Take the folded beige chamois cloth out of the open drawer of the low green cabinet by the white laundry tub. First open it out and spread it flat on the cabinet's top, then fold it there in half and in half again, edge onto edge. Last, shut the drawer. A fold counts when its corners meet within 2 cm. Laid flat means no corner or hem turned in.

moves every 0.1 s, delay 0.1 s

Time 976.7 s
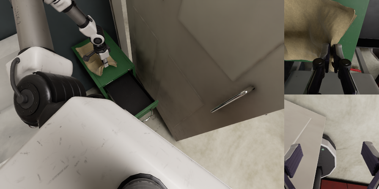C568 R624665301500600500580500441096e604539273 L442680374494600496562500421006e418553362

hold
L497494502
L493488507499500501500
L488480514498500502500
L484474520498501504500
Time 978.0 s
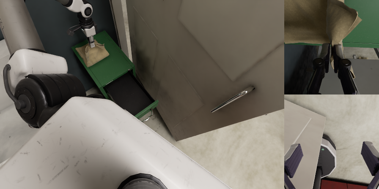C568 R624665301500600500580500441096e604539273 L422664399487599493559503419006e406550356

L473523531506501499500
L476527529507502499500
L479531525508502499500
L482531520508502500500
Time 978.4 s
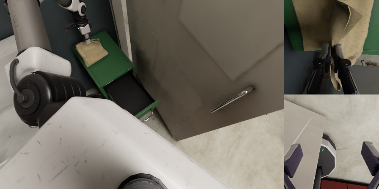C568 R624665300500600500580500441096e604539273 L411672412488599500557506418006e413558360

L486525514506501500500
L492517510504501499500
L496508504
hold
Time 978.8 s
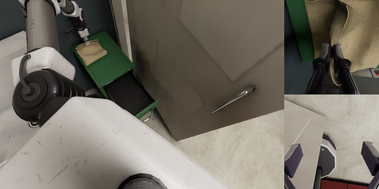C568 R624665300500600500580500441096e604539273 L406683419490599507556511418006e420569364

hold
hold
hold
hold
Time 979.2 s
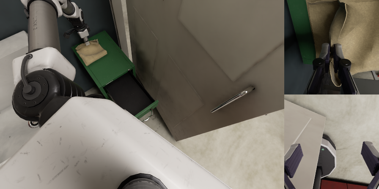C568 R624665300500600500580500441096e604539273 L405684419490599508556512418006e420570364

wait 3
L499502499500499500500
L496507501500497499500
L493513504501495499500
L491516506501494499505
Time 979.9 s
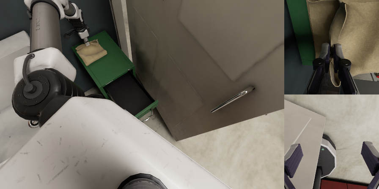C568 R624665300500600500580500441096e604539273 L404686420491599507558511419006e421572364

L491516508502496499500
L491511509502497499510
L491505509502499500500
L492499509502500500508
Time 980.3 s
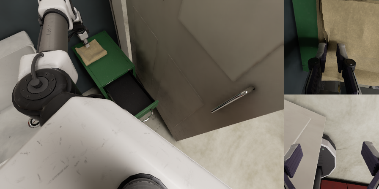C568 R624665300500600500580500441096e604539273 L400692424492599509563512423017e425583364

L493490507
L495481504501500500503
L502473498
L508470492499499500500
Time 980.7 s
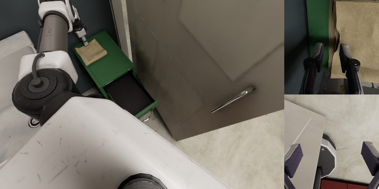C568 R624665300500600500580500441096e604539273 L398688427492599510563513423028e424585364

L512476489
L511485489499500500500
L507493492
hold
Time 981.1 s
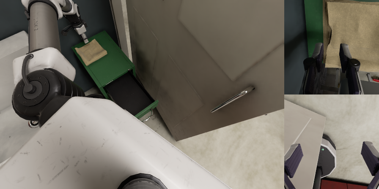C568 R624665300500600500580500441096e604539273 L402681424492599509563512423028e419572364

L501498497
hold
hold
L498504500
L496511502499500499497
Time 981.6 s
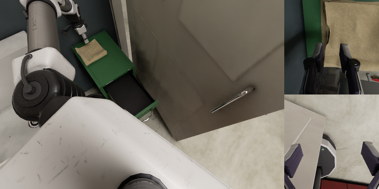C568 R624665300500600500580500441096e604539273 L402680423492599509563512423028e419570363

L494520504
L494525505499500499500
L495525504500500499500
L498520502
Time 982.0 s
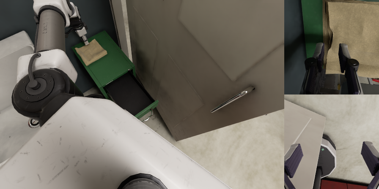C568 R624665300500600500580500441096e604539273 L400688425493599507563510423025e424582364

L499513500501500499500
L500508498500500499500
L501503498500500499500
L501500498
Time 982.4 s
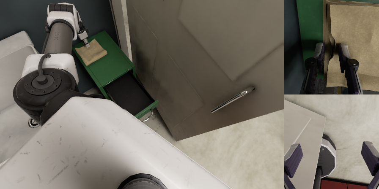C568 R624665300500600500580500441096e604539273 L399695426494600507563509423025e426595362

hold
L500498498501500500488
hold
hold
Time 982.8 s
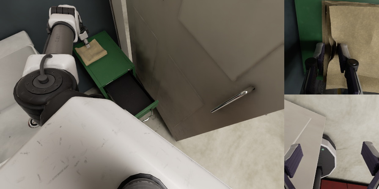C568 R624665300500600500580500441096e604539273 L399695426495600507563509423019e426596362

hold
L500498498500500500487
hold
hold
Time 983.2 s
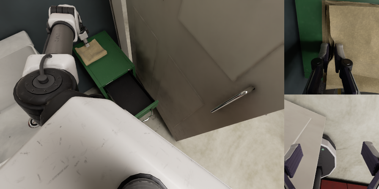C568 R624665300500600500580500441096e604539273 L399695426495600507563509423002e426596362

hold
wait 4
L502492497
L503486496501499500500
L506479497501498500500
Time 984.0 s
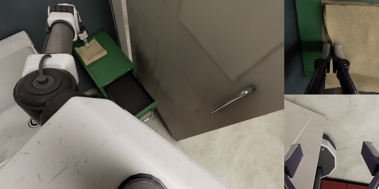C568 R624665300500600500580500441096e604539273 L400694426495600507563509423002e426595362

L507478499501497501500
L506487503502496502500
L503500506502497502500
L500511507503498502500
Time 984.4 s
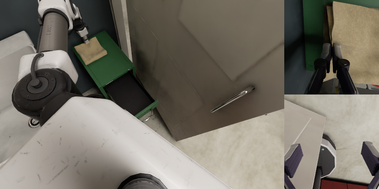C568 R624665300500600500580500441096e604539273 L402689427493599509566512426002e425583365

L497515504
L497513501502499501500
L498507499502500501500
L499502499
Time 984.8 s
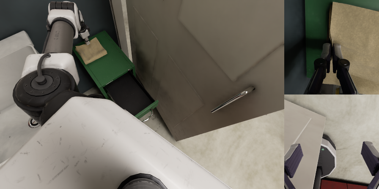C568 R624665300500600500580500441096e604539273 L401694429491599511567514427002e427592363

L500499498501500500500
hold
hold
hold
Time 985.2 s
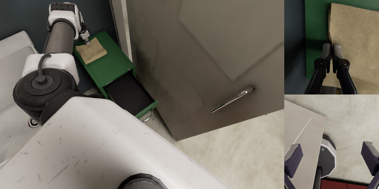C568 R624665300500600500580500441096e604539273 L401695429491599513567515427002e427593363

L501499499
L501501499
L500503498
L500502498
L500501498
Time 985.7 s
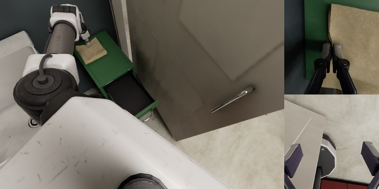C568 R624665300500600500580500441096e604539273 L401696429491599513567515427002e428596362

hold
hold
L500499498
hold
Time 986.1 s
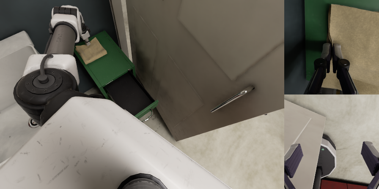C568 R624665301500600500580500441096e604539273 L400696430491599513567515427002e427597362

hold
hold
hold
L500498498
hold
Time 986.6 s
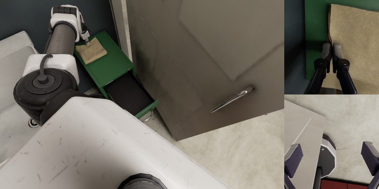C568 R624665301500600500580500441096e604539273 L400696430491599513567515427002e427596362

hold
hold
L501499498500500500510
L501500498500500500506
L501501498
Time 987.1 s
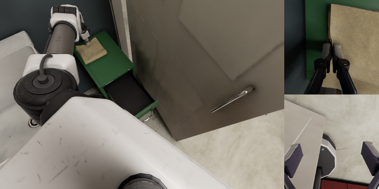C568 R624665300500600500580500441096e604539273 L400696430491599512567515427003e427596362

hold
hold
hold
hold
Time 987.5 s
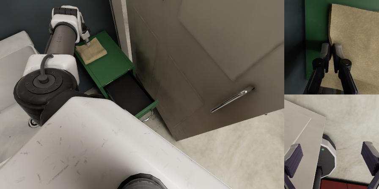C568 R624665301500600500580500441096e604539273 L400696430491599512567515427006e427597362

hold
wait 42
L500500498500500500510
L500498498
L500494497
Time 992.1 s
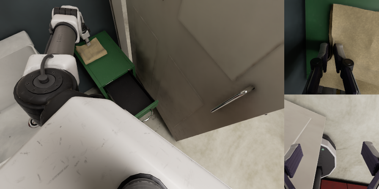C568 R624665301500600500580500441096e604539273 L400696430491599512567515427015e427597362

L501486497
L503479495500500500491
L508481491498500499500
L511490487497500499491
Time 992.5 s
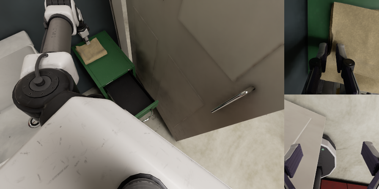C568 R624665300500600500580500441096e604539273 L401691429491599512567515427008e427589364

L510503487496500499500
L507511491
L503514495
L502511497
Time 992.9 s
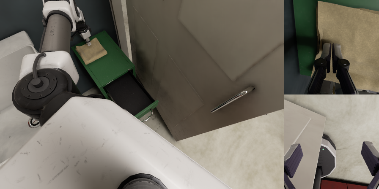C568 R624665300500600500580500441096e604539273 L405693425492599508567511427002e427585365

L500505497
L500500498
hold
hold
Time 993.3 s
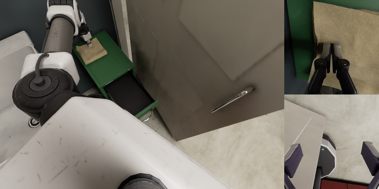C568 R624665300500600500580500441096e604539273 L405696425493599508567511427002e428589364

L501499499
L501500499
L500500498
L500500498
L499501499500499500509
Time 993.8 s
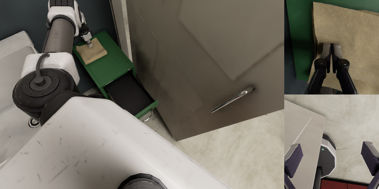C568 R624665300500600500580500441096e604539273 L405696425493599508567511427002e429590364

L498501501
L497500501500500500515
L497500502
L497501502499500499508
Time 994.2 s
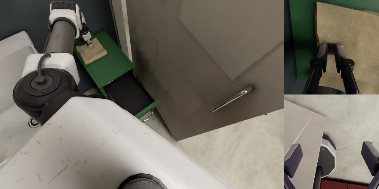C568 R624665301500600500580500441096e604539273 L404696426493599508568511427017e428593364

L497501502498500498500
L498501500498500498500
L498501500498500498500
L499501498
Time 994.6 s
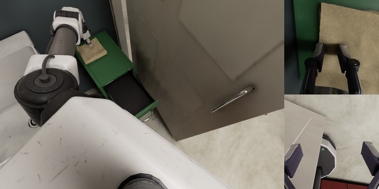C568 R624665301500600500580500441096e604539273 L403696428495600505568508427025e427600361

L501501497
hold
hold
L499498498501500500500e502492504
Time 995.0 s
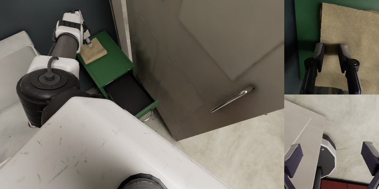C568 R624665301500600500580500441096e604539273 L402696428496600504568506427026e426608358

L499495497502499501503
L502489496504496502500
L508481494505491502503
L512475493507483502500
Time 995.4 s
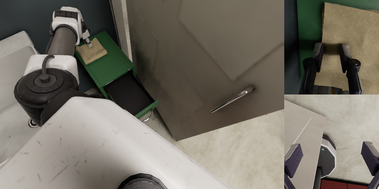C568 R624665300500600500580500441096e604539273 L402695427495600507569508428029e427596362

L515474493509476502504
L519478495510471501500
L520485497509469500504
L520491499508467499500
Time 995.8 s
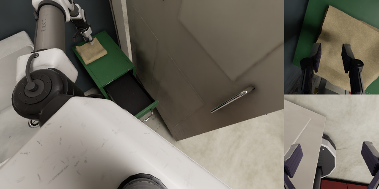C568 R624665300500600500580500441096e604539273 L408686426489598516587517453036e425574365

L519496500508467498504
L519498501508467497500
L519498501508467497504
L519498501508466497500
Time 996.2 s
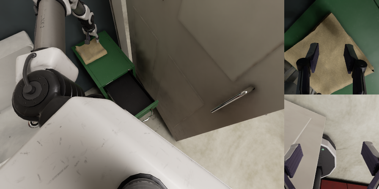C568 R624665300500600500580500441096e604539273 L416684427483596521598517498044e429569366

L519498500509466497503
L519499500509466497500
L519499501509467497503
L520502502509467497500
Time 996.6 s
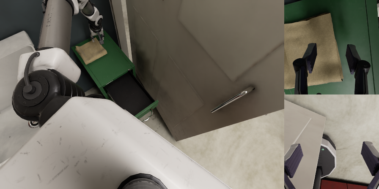C568 R624665300500600500580500441096e604539273 L423684428477595523589511544051e437569368

L520504503509467497500
L520507504509469497500
L519508504509472497503
L515507503507478498500
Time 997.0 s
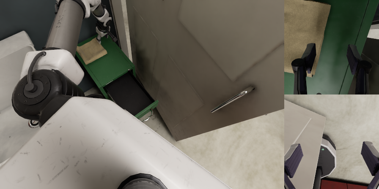C568 R624665300500600500580500441096e603539273 L431687430470593522561501579054e447573369

L510504501505485499500
L505501500
L502499498
hold
